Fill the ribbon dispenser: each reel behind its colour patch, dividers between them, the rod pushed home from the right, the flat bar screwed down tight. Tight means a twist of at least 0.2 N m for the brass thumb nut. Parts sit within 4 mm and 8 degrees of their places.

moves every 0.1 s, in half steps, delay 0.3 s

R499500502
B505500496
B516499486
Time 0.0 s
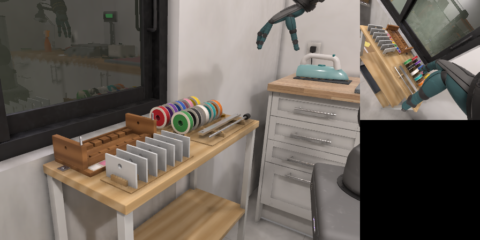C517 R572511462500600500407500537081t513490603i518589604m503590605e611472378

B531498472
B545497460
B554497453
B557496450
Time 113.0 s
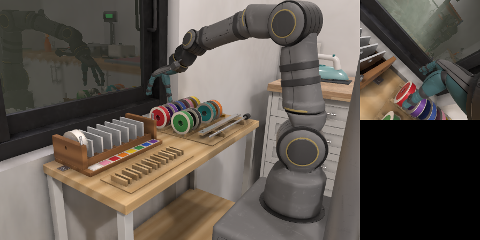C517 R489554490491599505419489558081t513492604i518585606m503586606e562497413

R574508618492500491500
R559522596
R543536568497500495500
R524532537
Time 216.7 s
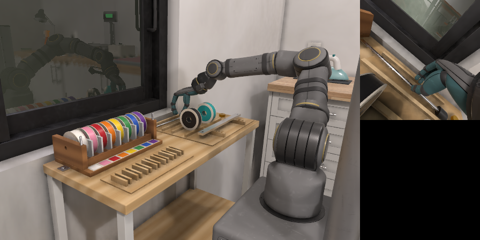C517 R503577514479598494418486556014t512526605i518553605m504553606e595524454

hold
hold
R497504500t500505500i500495500m500494500
hold
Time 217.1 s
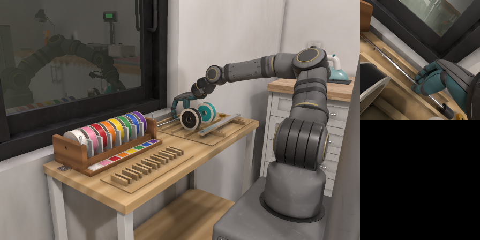C517 R503581514479598495419486557013t513527605i518553605m504553606e595525454

R496504499t500506500i500495500m500494500
Ri500495500m500494500
Rt500503499i500498499m500498499
Rt501508497i500496498m500498498
Rt502513495i499494497m500497497
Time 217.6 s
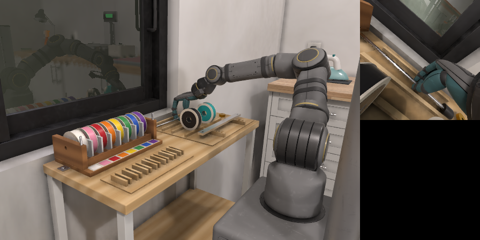C517 R503581514479598495419486557005t512530605i518548606m504547606e594524454

Rt502514495i499493497
Ri499492497m500495498
hold
hold
R500500500
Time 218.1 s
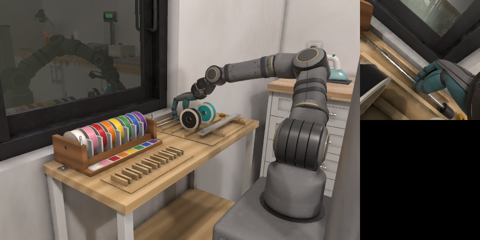C517 R503581514479598495419486557003t513532604i517548605m503547605e594524454

R500498500
R500496500
R499492502
R499486502t501508497i500494498m500496498
R499480502
R498474499500498500500
R501470498i500495498
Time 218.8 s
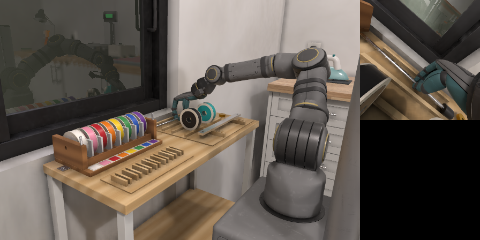C517 R503580514479598495419486557003t513532604i517548605m503547606e594524454

R500468497500496500500
R501466498500496500500t501511496i500494498
R501470498500496500500t501512496i500493498
R500474497500496500500t501513496m501496498
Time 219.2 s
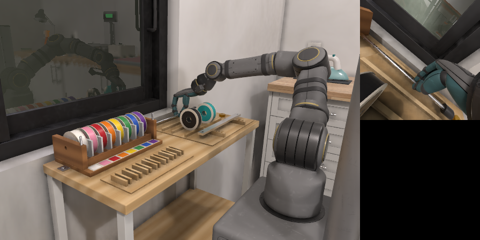C517 R503577514479598494419486556004t513531604i517547605m503546605e594524454

R501482496
R500488497
Ri499492497m500495498
R500496500
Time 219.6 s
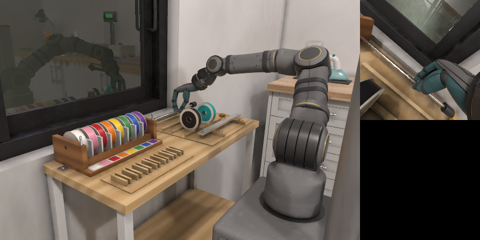C517 R503572513479598494417486555003t513531604i518547605m503547605e595523453

hold
hold
R498498499
R500496497
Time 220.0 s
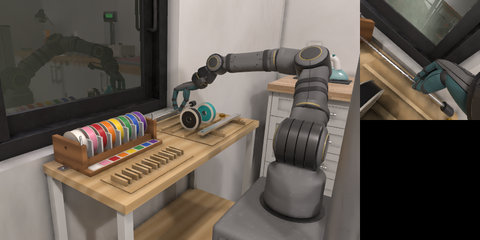C517 R503571513479598494417486554003t512531605i518547605m503547606e595523453

R498494493
R499492492
R498492490
R498492490
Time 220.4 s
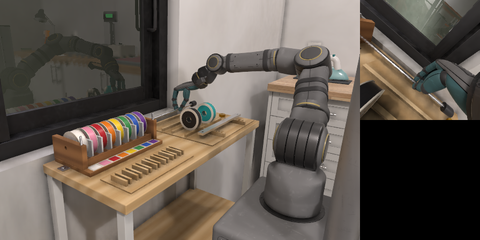C517 R503571513479598494417486554003t512531605i518547605m503547606e595523453

R496492492
R498492493
hold
hold
